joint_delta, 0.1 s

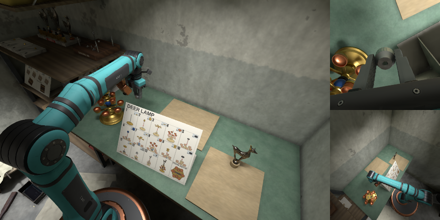R joints 5 -3 98 0 85 -154, 627 -48 227, 0 0 -100, -51 -86 0, 32. Camera -76 -372 805, 72 16 -67, 24 -97 2

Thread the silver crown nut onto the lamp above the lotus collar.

R433496488500516465488
